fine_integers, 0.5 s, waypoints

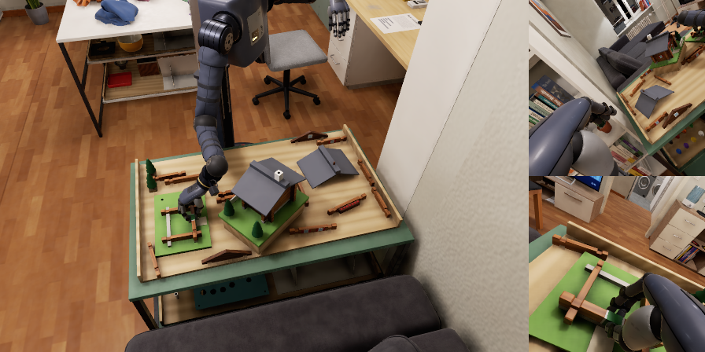R 196 -697 56, 11 -20 -97, -83 -56 3, 7, tips 15 35 124, 24 57 125, 6 58 125, -10 42 56, -22 42 51. L 389 190 379, 13 -22 -97, -48 84 -26, 96, tips 15 12 123, 21 -106 124, 4 -106 125, -13 -107 122, -28 -104 102. Base. Camera 761 -1304 1144, -28 61 -74, 91 42 -1
19626,-69660,5647,26523,-14026,2827,711,1471,3522,12384,2379,5687,12536,587,5779,12462,-995,4198,5610,-2182,4188,5078,38864,19004,37916,-7769,29476,-3872,9600,1505,1201,12308,2107,-10567,12423,400,-10620,12530,-1253,-10691,12154,-2812,-10437,10222,0,0,0

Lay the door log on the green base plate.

19743,-69603,5970,26524,-14029,2830,1526,1447,3026,12406,2421,6164,12538,602,6257,12484,-989,4134,5608,-2147,4190,5063,38864,18995,37921,-7769,29476,-3870,9600,1505,1197,12309,2111,-10564,12424,400,-10618,12530,-1256,-10692,12153,-2815,-10435,10223,-1,-3,-3
